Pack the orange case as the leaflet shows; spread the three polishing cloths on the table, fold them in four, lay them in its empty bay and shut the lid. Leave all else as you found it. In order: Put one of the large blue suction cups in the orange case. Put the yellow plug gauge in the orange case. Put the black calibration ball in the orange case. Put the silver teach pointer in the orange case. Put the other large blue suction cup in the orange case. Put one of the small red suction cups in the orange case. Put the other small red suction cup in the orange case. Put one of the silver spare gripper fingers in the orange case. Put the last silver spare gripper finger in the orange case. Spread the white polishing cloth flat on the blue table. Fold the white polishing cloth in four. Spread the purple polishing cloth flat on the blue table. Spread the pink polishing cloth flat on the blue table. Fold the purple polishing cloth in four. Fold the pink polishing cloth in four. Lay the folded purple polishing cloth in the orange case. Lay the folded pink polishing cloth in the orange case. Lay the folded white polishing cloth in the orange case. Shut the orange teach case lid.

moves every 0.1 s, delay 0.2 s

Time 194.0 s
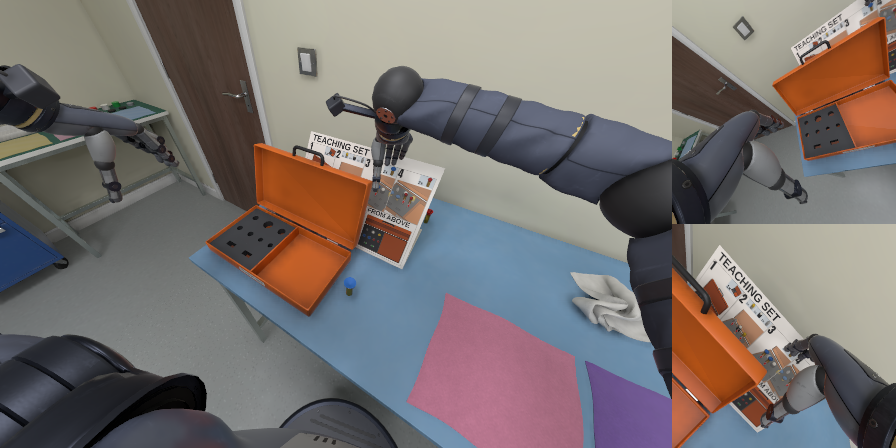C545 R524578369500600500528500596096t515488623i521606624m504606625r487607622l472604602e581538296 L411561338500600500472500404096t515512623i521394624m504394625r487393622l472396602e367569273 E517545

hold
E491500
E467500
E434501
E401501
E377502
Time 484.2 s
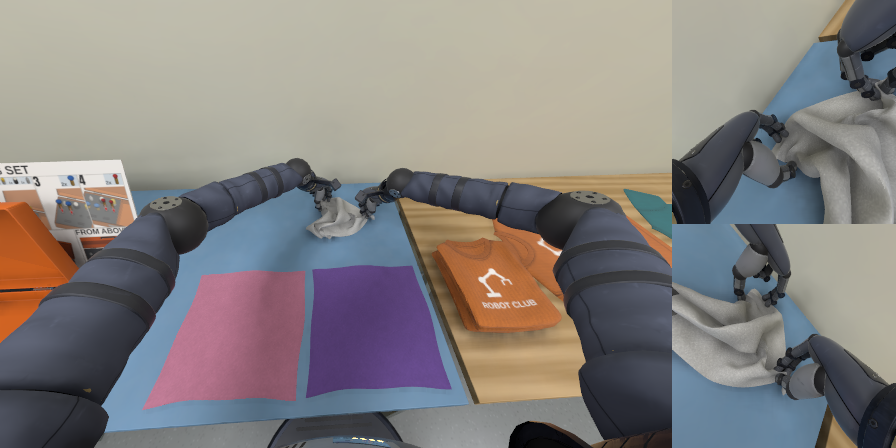C546 R524634389500600500461500592000t517545622i525554625m507555624r489543556l478542551e591565314 L486634403501600502463502407027t516466621i523422624m506425623r490460564l479461558e432570315 E497546

Lt498508507i500504500m500501502
Lt497513508i500502501m500497503r500500497l500500498
Lt498512507l500500498
Lt499508504m500498502r500499497l500500498
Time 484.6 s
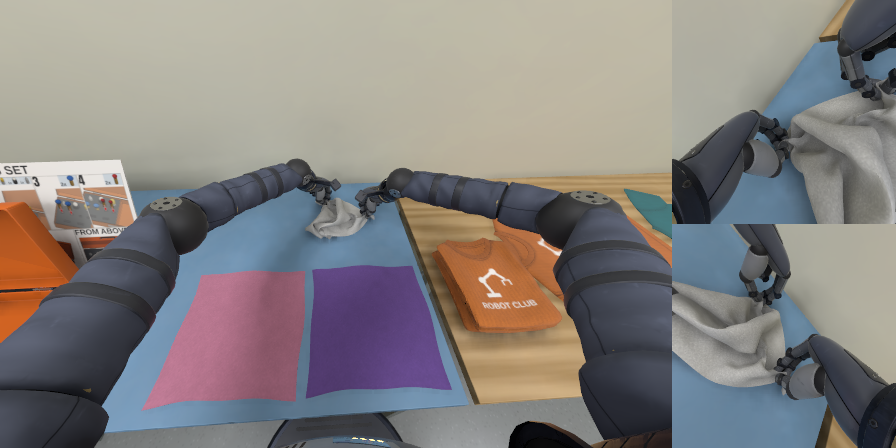C546 R524634389499600500461500592000t517545622i525554625m507555624r489543556l478542551e591565313 L486634403501600502463503407000t518446615i523435624m506440621r491460561l479460555e432570315 E497546

Lt499505502i501499501
Lt499510502i501496501m500496501r499500502l500500501
Lt499518503i501492501m500491501r499501504l500501503
Lt499520502i501490501m500490501r500501508l500501506
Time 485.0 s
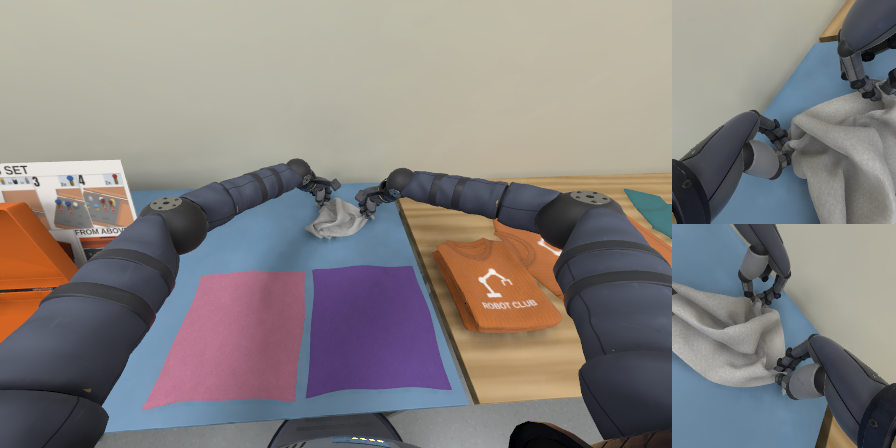C546 R524634389499600500461500592000t517545622i525554625m507555624r489543556l478542551e591565313 L486634403501600502463503407006t516458621i523436624m506437624r491459558l479460553e432570315 E497546

Lt500519502i500490501m500491501r500500506
Lt500517502i500493501
Lt500515502l500500501
Lt500513501l500500501
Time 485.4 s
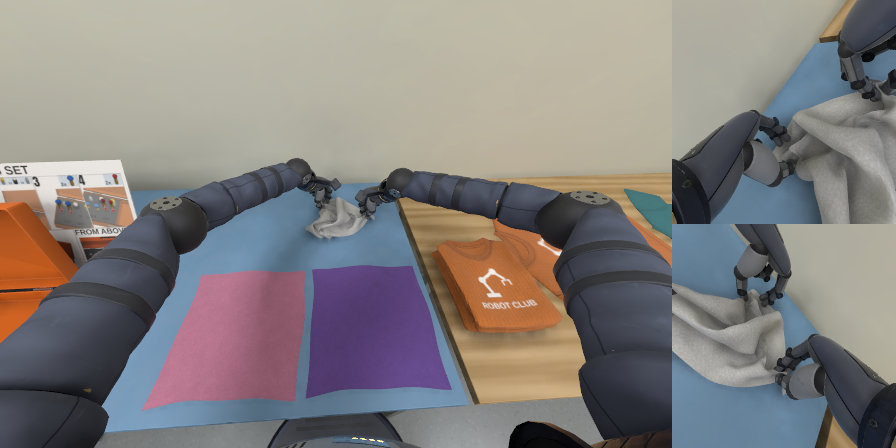C546 R524634389499600500461500592000t517545622i525554625m507555624r489543556l478542551e591565313 L486634403501600502463502407031t515473623i524427625m506427625r490460565l479461558e432570315 E497546

Lt500502500i500502499m500501500
Lt501487498i500506499m500505499r500500499l501499500
Lt503471493i499513497m500512497r500500497l501499498
Lt505457485i498519496m500518494
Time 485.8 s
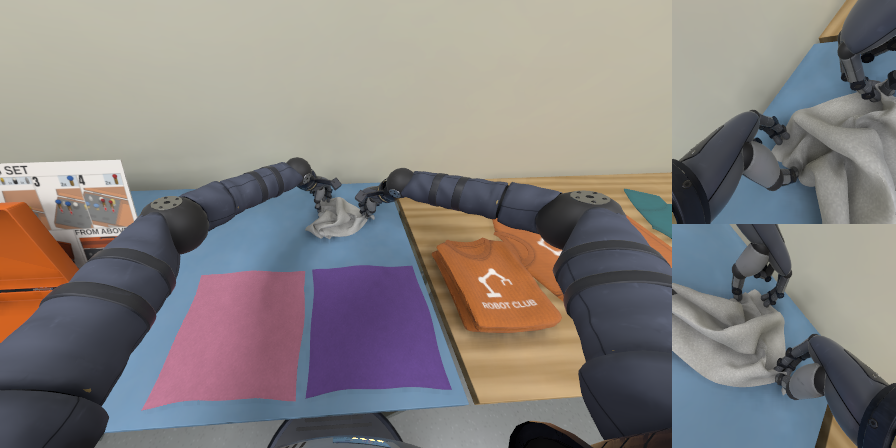C546 R524634389499600500461500592000t517545622i525554625m507555624r489543556l478542551e591565313 L486634403501600502463502407043t514483624i524424626m506425625r490460566l478461559e432570315 E497546

Lt504465485i498518495m500516494r500500497l501500497
Lt501486495i499510498m500509498r500500497
Lt500499501i500506499m500501501l500500498
Lt499505504i500503500m500498502r500500497l500500498
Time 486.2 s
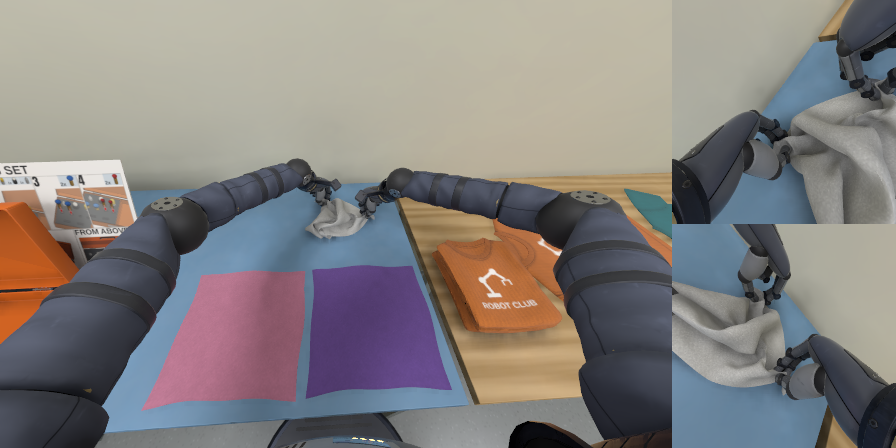C546 R524634389499600500461500592000t517545622i525554625m507555624r489543556l478542551e591565313 L486634403501600502463502407000t517449615i522438623m506441620r490460563l479460557e432570314 E497546

Lt499507504i500502500m500498502
Lt499512505i500499501m500496502r500500501l500500501
Lt499517505i501495502m500494503r500499504l500500503
Lt499518504i501493502m500493502r500500504
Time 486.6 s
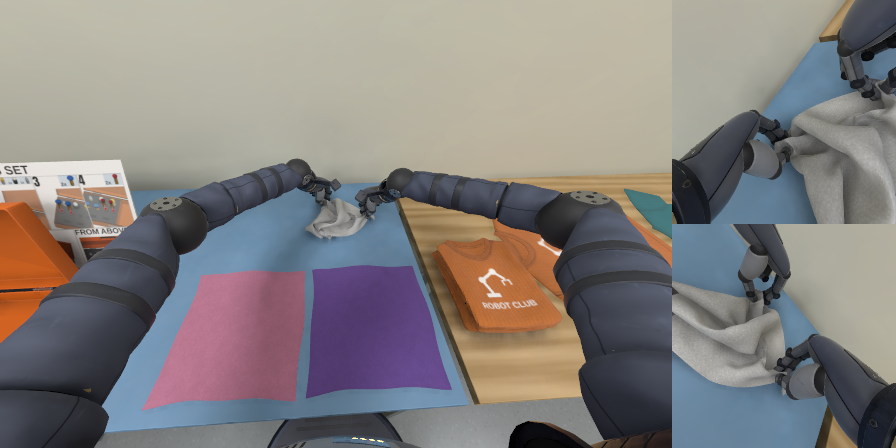C546 R524634389499600500461500592000t517545622i525554625m507555624r489543556l478542551e591565313 L486634403501600502463502407000t516453619i523439623m506440622r490460560l479460554e432570315 E497546

Lt499514503i501492502m500493502l500500503
Lt499512502i501493501m500494501r500500502
Lt499511502i500495501m500496501r500500502
Ll500500501
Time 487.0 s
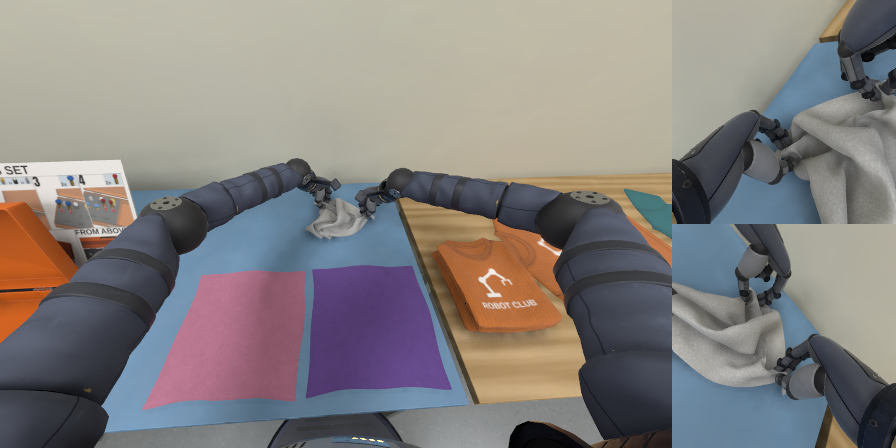C546 R524634389499600500461500592000t517545622i525554625m507555624r489543556l478542551e591565313 L486634403501600502463503407019t516468623i524434625m506434625r490460564l479461558e432570315 E497546

Lt499509501r500500501
Lt500508501
Lt500508501
Lt500506501
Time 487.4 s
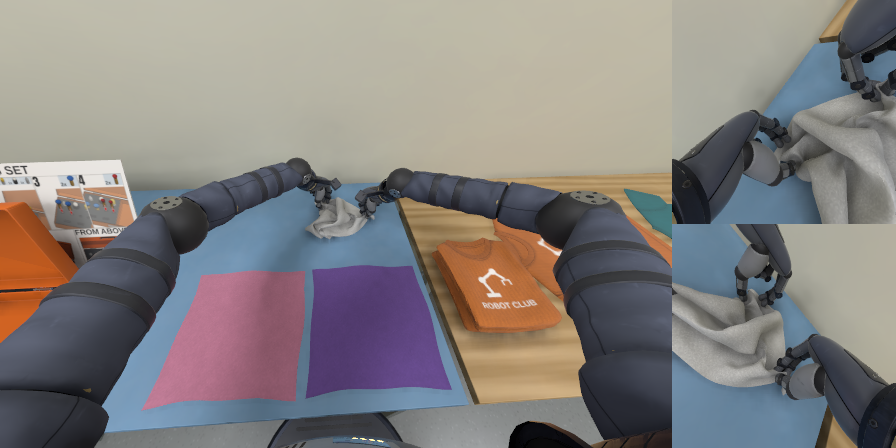C546 R524634389499600500461500592000t517545622i525554625m507555624r489543556l478542551e591565313 L486634403501600502463502407028t515473624i524430626m506431625r490460565l478461559e432570315 E497546

Lt501496499i500504499m500503499
Lt501488497i499507498m500506498r500500497l501500498
Lt502482495i499510497m500508497
Li499507498m500506498r500500497l501500497
Lt501493498r500500497
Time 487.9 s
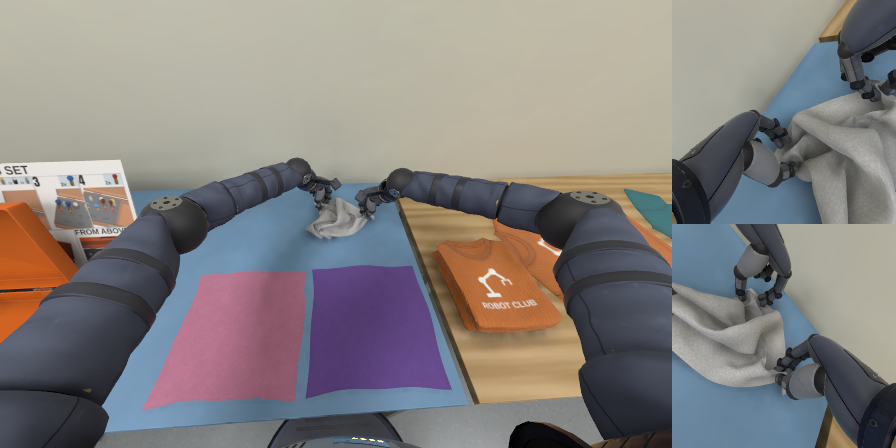C546 R524634389499600500461500592000t517545622i525554625m507555624r489543556l478542551e591565313 L486634403501600502463502407024t515472623i523433625m506433624r490460565l478461559e432570315 E497546

Lt500501501i500500501m500500501l501500498
Lt499504502r500500497l500500498
Lt499504502r500500497l500500498
Lt499504502i501499501m500499501l500500498
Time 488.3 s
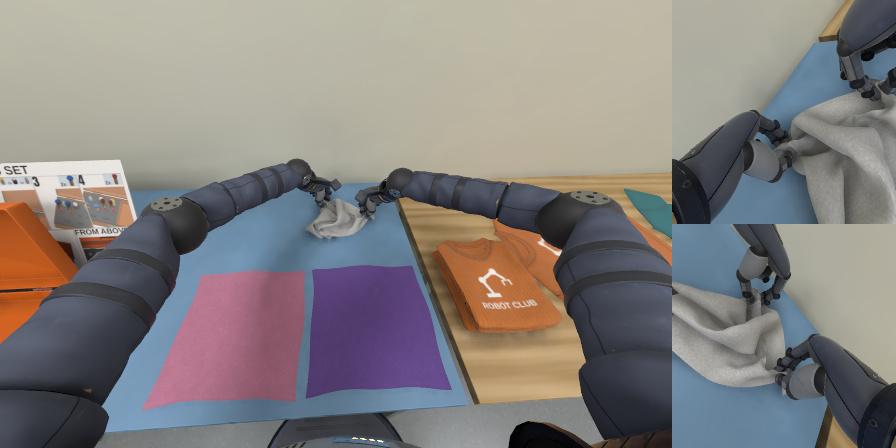C546 R524634389499600500461500592000t517545622i525554625m507555624r489543556l478542551e591565313 L486634403501600502463502407004t517459620i523440623m506439623r491460561l479461556e432570315 E497546

Lt499504502i501498501r499499499l500499498
Lt500505502r499498500l500499499
Li500498501m500499501r499498501l500499501
Lr500499502l500500502
Lt499505501i500498501m500499501r500500502
L499503500t499505501m500498501r500500502l501501502
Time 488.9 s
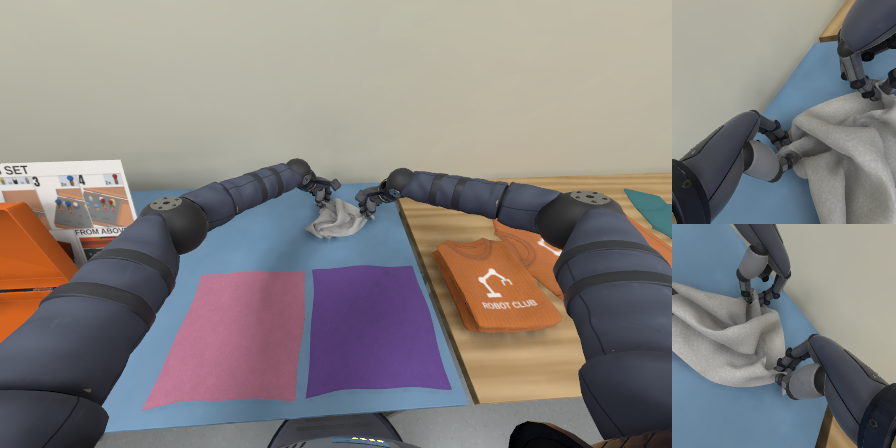C546 R524634389499600500461500592000t517545622i525554625m507555624r489543556l478542551e591565313 L486634403501600502463502407009t516463622i523439624m506438624r490459559l478459554e432570315 E497546

L499501500t499503502i501499501m500501501r500501506l501501505
Lt501494499i500501500m500503499r500501504l501501504
Lt502479493i499509497m500510496r500500501l500500501
L500502500t504470487i498514495m499514494r500500497l500500497
Lt503476488i498513495
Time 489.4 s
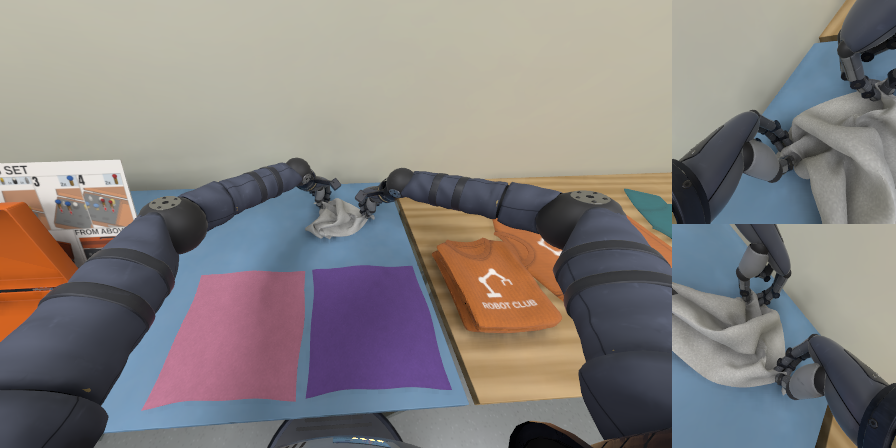C546 R524634389499600500461500592000t517545622i525554625m507555624r489543556l478542551e591565313 L485634403501600502463502407011t515465624i524439625m506439625r490460565l479461559e432570315 E497546

Lt504471483i497517493m499514493r500500497l501499498
Lt504470481i497518492m500515492r500500497l501499498
Li497519492m500515492l501499498
Lt504470481i496520492m501514493r500499497l500500498
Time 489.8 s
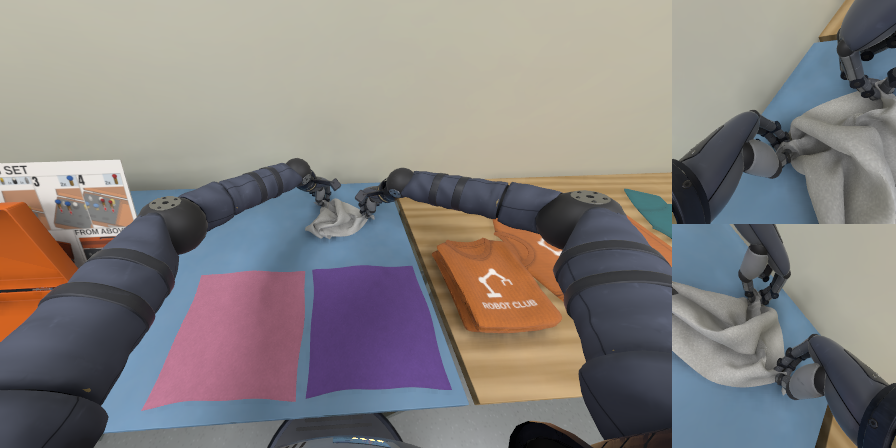C546 R524634389499600500461500592000t517545622i525554625m507555624r489543556l478542551e591565313 L485634403501600502463502407000t516455621i523442624m505445623r490460562l479460556e432570314 E497546

Lt504474483m502508496l500500498
Li495521491m501509495r500499497l500500498
Lt504473483i498524490l500499498
Li498526489m499510494r500499498
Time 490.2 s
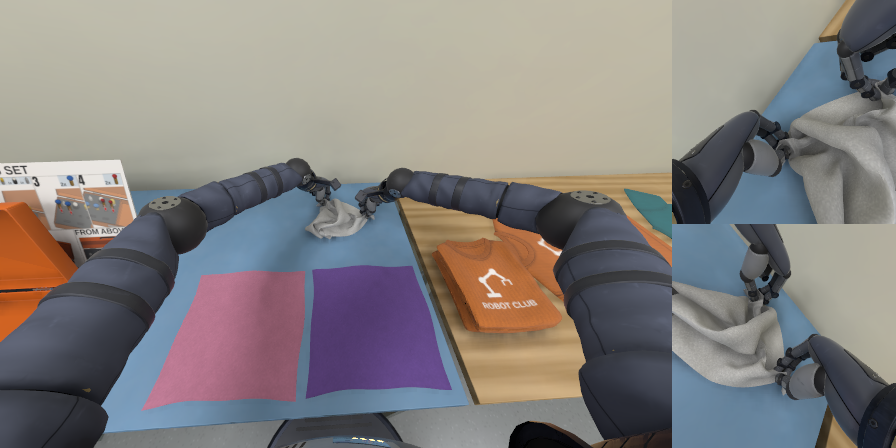C546 R524634389499600500461500592000t517545622i525554625m507555624r489543556l478542551e591565313 L485634403501600502463502407000t517450619i522440625m506452620r490459558l479460553e432570315 E497546

hold
Li496527488m500508496r499499499
Lt501475483
hold
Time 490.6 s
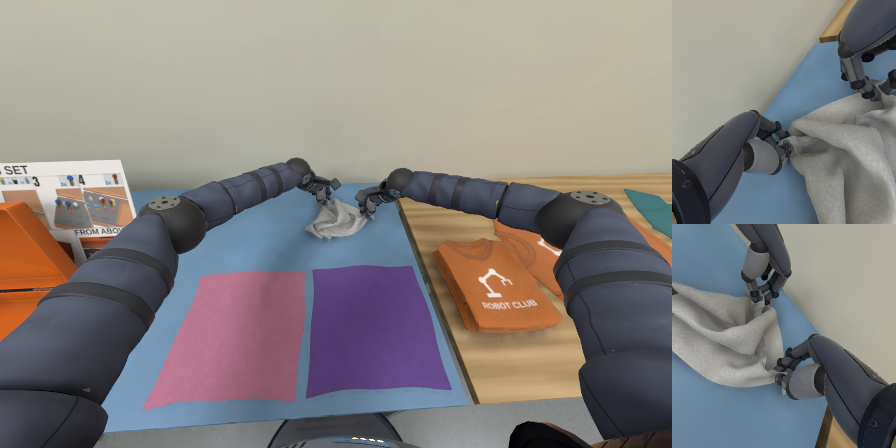C546 R524634389499600500461500592000t517545622i525554625m507555624r489543556l478542551e591565313 L485634403501600502463502407000t520446618i526439626m505458617r490458556l478459551e432570315 E497546

Li493527488r500499500
hold
R500499501 L500500500
R500496500 L500496498
R500489500 L499489496t501475483e492489500
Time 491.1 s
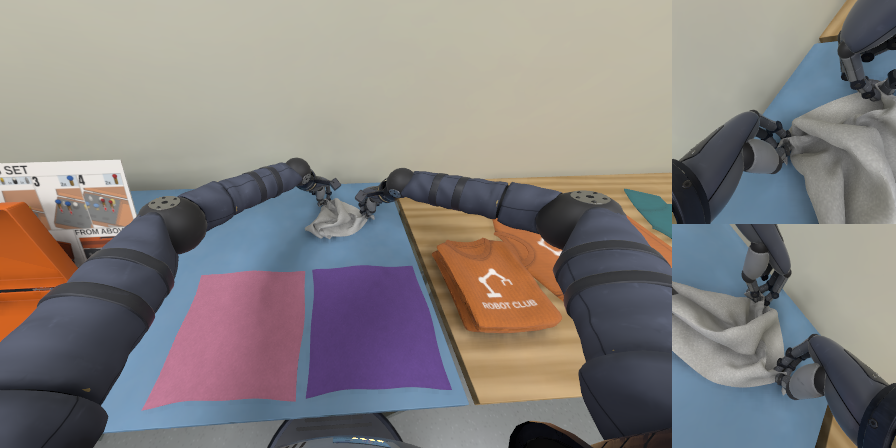C546 R524634389500600500461500592000t517545622i525554625m507555624r489543556l478542551e591565313 L485634403501600502463502407000t520446618i527439626m505459617r490457556l478459551e432570314 E497546

R499482500500499500500 L497482495e488485499
R498476499500498500500 L494475492m500505497e484484500
R496474498500497500500 L491473490499501500500i491527488e480483498
R495471498500496500500 L489471490499502500500
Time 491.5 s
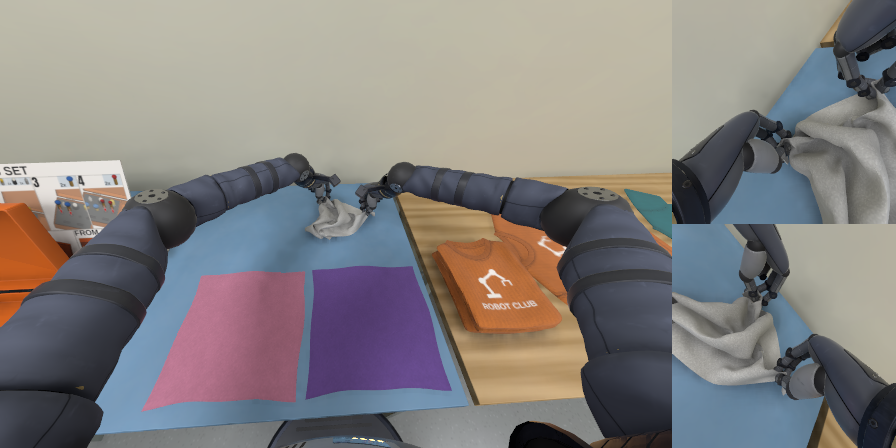C546 R524629388500600500460500592000t517545622i525554625m507555624r489543556l478542551e592563313 L485629401501600502463502407000t520445618i528439626m505459618r490457556l478459551e429566314 E497546

R495470497500495500500 L489471489499503500500
R494469496500494500500 L489470488499503500500
R494470496500494500500 L488471488499503500500
R494471496500494500500e498485501 L488471489499503500500
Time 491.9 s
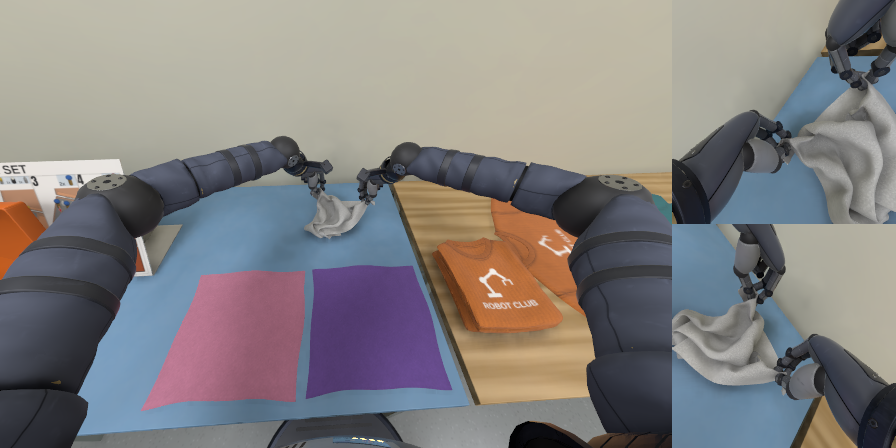C546 R522616387500600500454500589000t517545622i525554625m507555624r489543556l478542551e593558312 L480616396501600501461501408000t519445618i527439627m505459618r490457556l478459551e420558313 E497546

R494470497500494500500 L488472489499503500500e483483493
R493470496500494500500 L488472488499503500500
R493470495500495500500 L489470488499503500500
R493472494499495500500 L489472487
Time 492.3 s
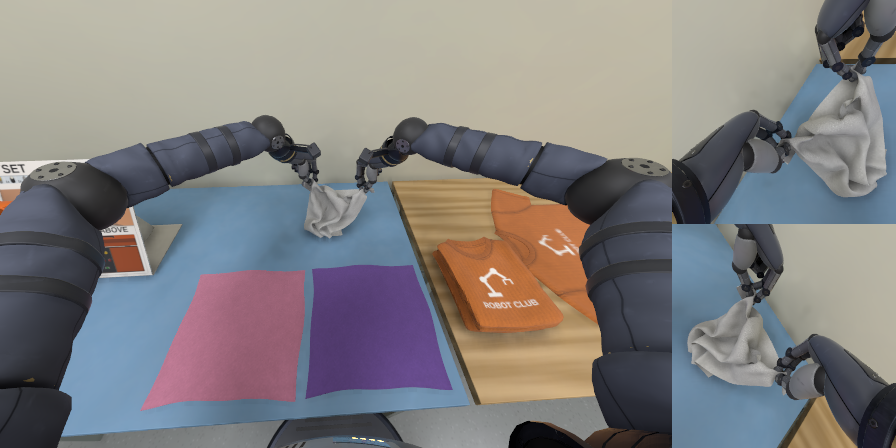C546 R519603386500600500446500584000t517545622i525554625m507555624r489543556l478542551e593552312 L475604391501600500457501410000t519445618i527439627m505459618r490457556l478459551e412552310 E497546

R493471494499495500500 L490471487500503501500
R493471493500495500500 L490472487500503500500
R493471492500495500500 L491471487499503500500
R493470492500495500500 L491471486499503500500e489485491
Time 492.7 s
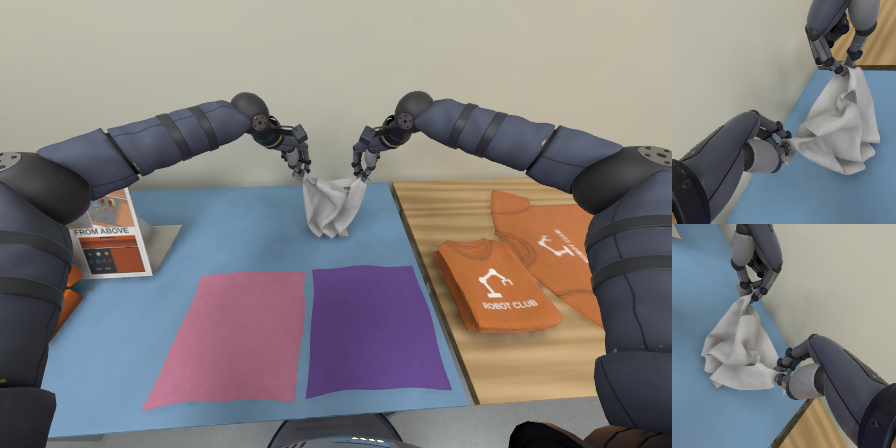C546 R516591383500600499440500580000t517545622i525554625m507555624r489543556l478542551e592547312 L471592386500600500453500412000t519445618i527439627m505459618r490457556l478459551e405547306 E497546

R494471492500495500500 L492471485500503500500
R494471492500495500500 L492472486500503500500
R493472491500495500500 L492472486500503500500
R493472492500495500500 L492471486499503500500
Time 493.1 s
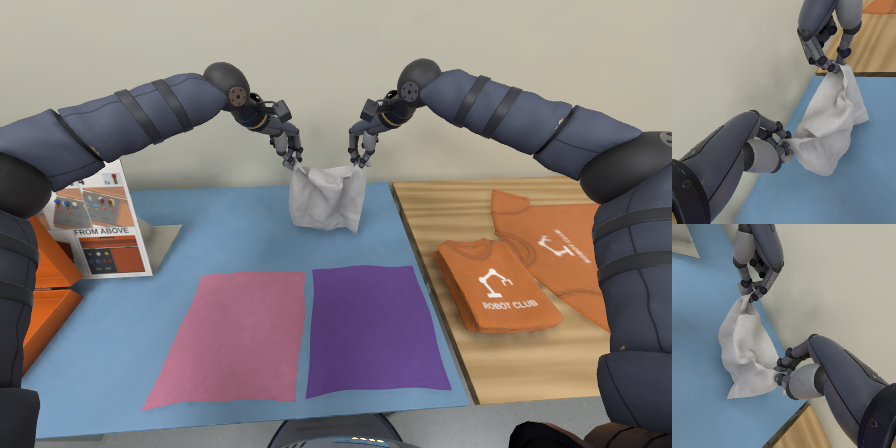C546 R513579380500600500435500576000t517545622i525554625m507555624r489543556l478542551e591543312 L467579380500600500449500414000t519444618i527439627m505459618r490457556l478459551e399541302 E497546

R493473492500496500500e495486499 L492471486499503500500
R493474492500496500500 L492474487500503500500
R495478493500496500500 L493477488500503500500
R496482495500497500500 L494482491
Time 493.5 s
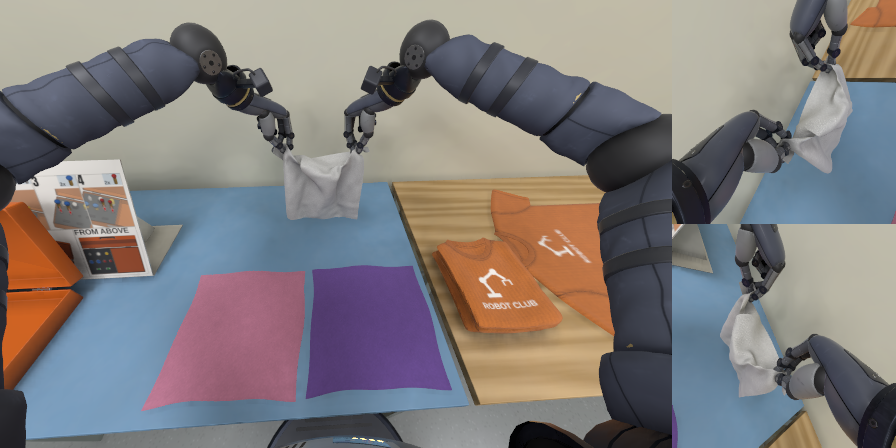C546 R510567376500600500430500571000t517545622i525554625m507555624r489543556l478542551e589538312 L464567374500600500446500416000t519444618i528439627m505459618r490457556l478459551e396537299 E497546

R497487497499498500500 L496487494500502500500
R498492498 L499492496
hold
hold
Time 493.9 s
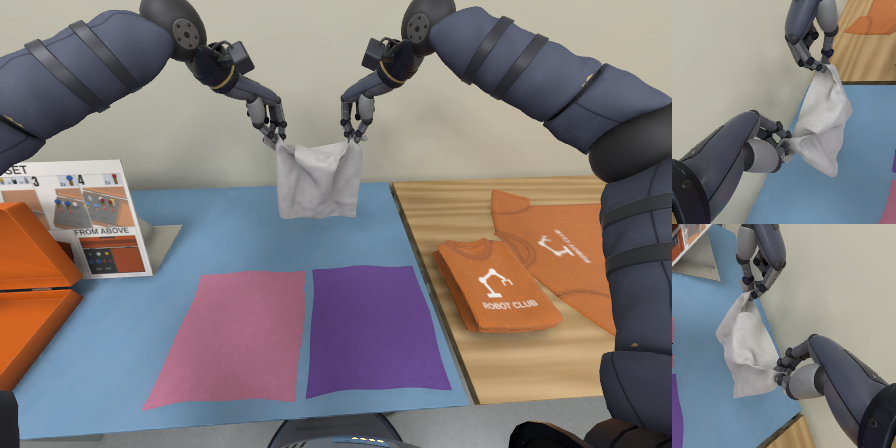C546 R509560375500600500427500568000t517545622i525554625m507555624r489543556l478542551e587534312 L462560370500600500443500418000t519444617i528439627m505459618r490457556l478459551e393534296 E497546

L500500500
hold
hold
hold
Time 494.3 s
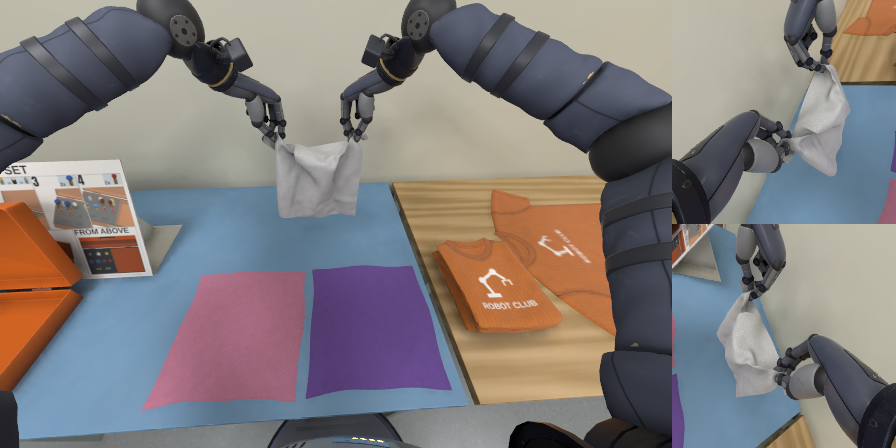C546 R509560374500600499427500568000t517545622i525554625m507555624r489543556l478542551e587534312 L462560370500600500443500418000t519444617i528439627m505459618r490457556l478459551e393534296 E497546

hold
hold
hold
hold
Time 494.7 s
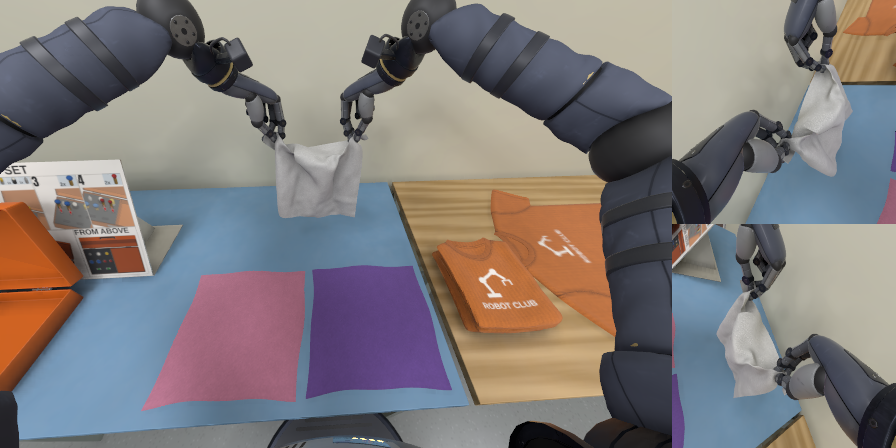C546 R509560374500600499427500568000t517545622i525554625m507555624r489543556l478542551e587534312 L461560370500600500443500418000t519444617i528439627m505459618r490457556l478459551e393534296 E497546

hold
hold
hold
hold
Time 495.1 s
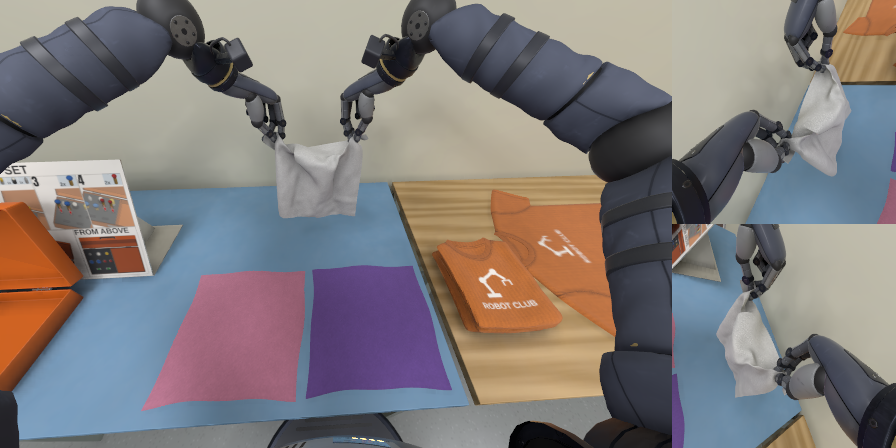C546 R509560374500600499427500568000t517545622i525554625m507555624r489543556l478542551e587534312 L461560370500600500443500418000t519444617i528439627m505459618r490457556l478459551e393534296 E497546

hold
hold
R499499499 L499500500500498500500
R498499498501501500500 L498500499500495500500e499494497
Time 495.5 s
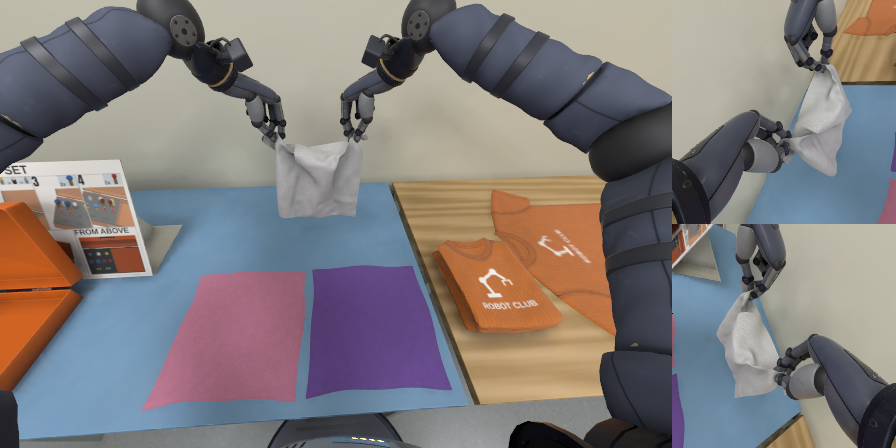C546 R509560374500600499427500568000t517545622i525554625m507555624r489543556l478542551e587534312 L461560370500600500443500418000t519444617i528439627m505459618r490457556l478459551e393534296 E497546

R497499498 L496499498500492500500
R498499498500501500500 L495498498500490500500
R498500498500501500500 L493499497500487500500
R498500498500502500500 L492500497500485500500
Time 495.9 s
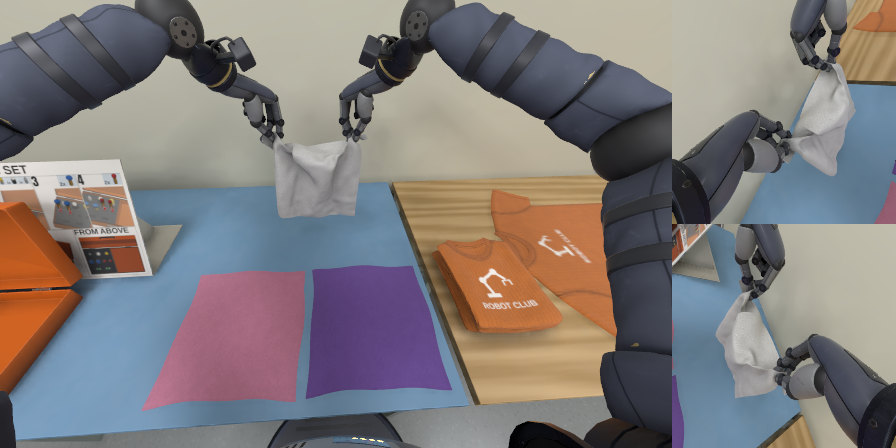C546 R508559374500600500428500569000t517545622i525554625m507555624r489543556l478542551e587534312 L460560370500600500450500413000t519444617i528439627m505459618r490457556l478459551e393532295 E497546

R498500498 L492500497500484500500
R497499497500501500500 L492499497499483501500
R498499498500501500500 L492498497500483501500t502477484
R498499498500501500500 L493499497500484500500
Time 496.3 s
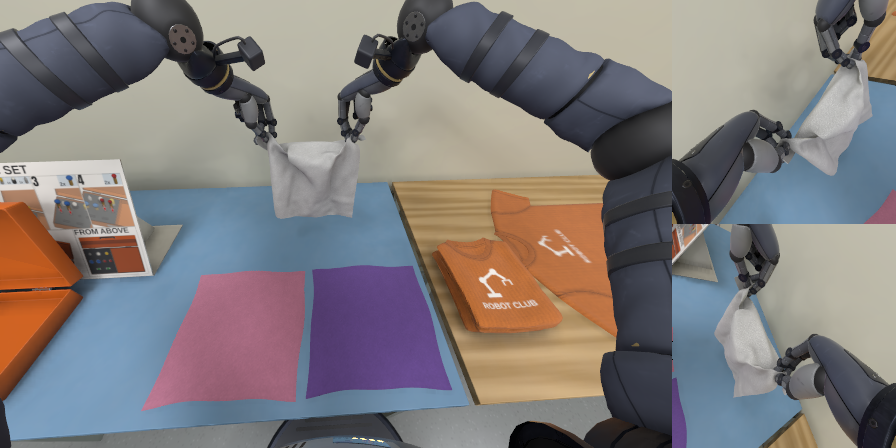C546 R507559373500600500429500571000t517545622i525554625m507555624r489543556l478542551e587533311 L457560368500600500470500405000t519444617i528439627m505459618r490457556l478459551e391530293 E497546

R498500498500501500500 L493500497500486500500
R498500498500501500500 L494499498500488500500e501492497
R498499498500502500500 L495500498500491500500i491528488
R498499498 L497499498500494501500
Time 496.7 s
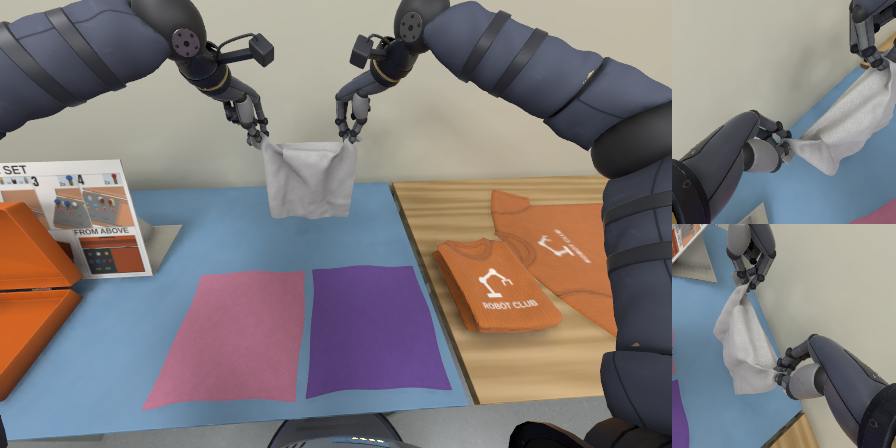C546 R506559372500600500430500572000t517545622i525554625m507556624r489543556l478542551e587533311 L454559367500600500492500400000t519444617i528439627m505458618r490457556l478459551e391528292 E497546

L498500499
L499500500500499500500
hold
L500500500
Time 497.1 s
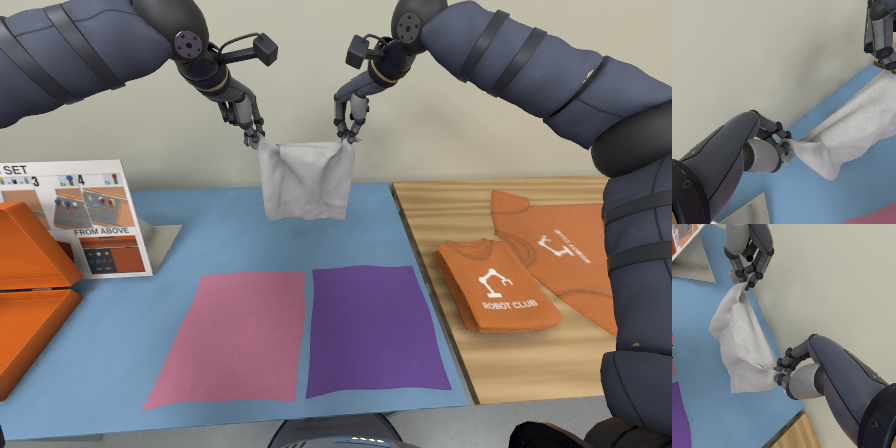C546 R505559372500600500432500573000t517545622i525554625m507556624r489543556l478542551e586532312 L453559367500600500500500400000t519444618i527439627m505458618r490457556l478459551e392526291 E497546

hold
hold
hold
hold
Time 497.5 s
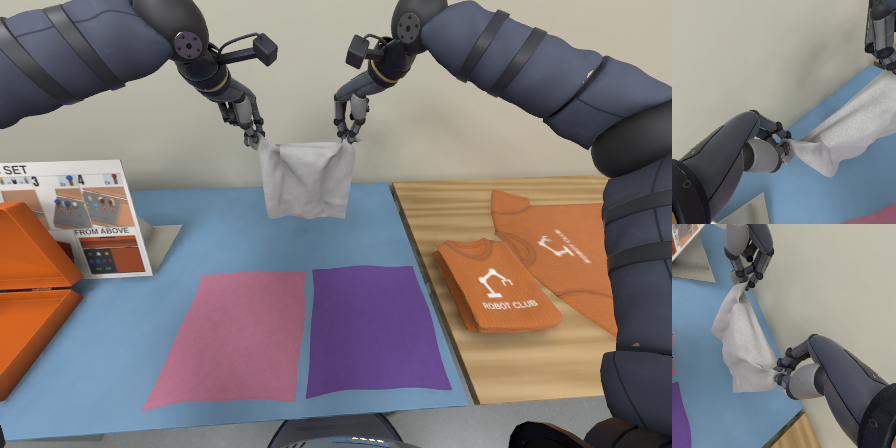C546 R505559372500600500431500573000t517545622i525554625m507556624r489543556l478542551e586532311 L453559367500600500500500400000t519444618i527439627m505458618r490457556l478459551e391526291 E497546

hold
hold
R497501497 L496501497
R493502494 L492502494499501500500
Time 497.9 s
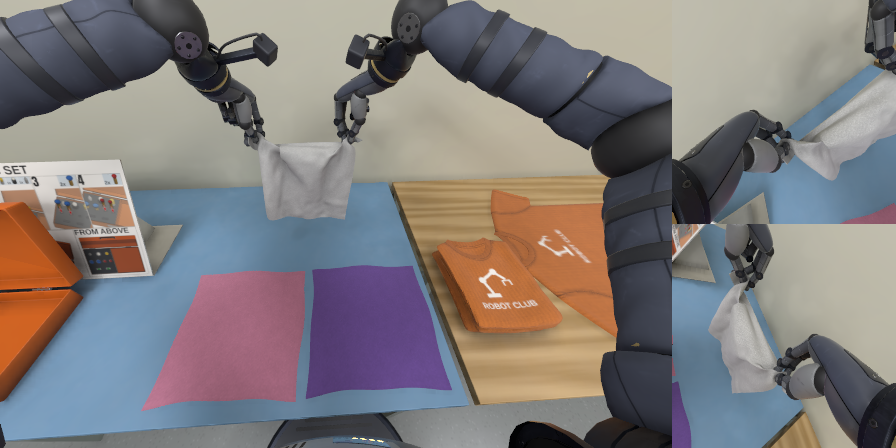C546 R505559372500600500431500573000t517545622i525554625m507556624r489543556l478542551e586532311 L453559367500600500500500400000t519444618i527439627m505458618r490457556l478459551e391526291 E497546

R487504490 L486504491500502500500
R481506488e494495501 L482506488500503500500
R476508485 L477508484500504500500
R473508482 L473508482500504500500
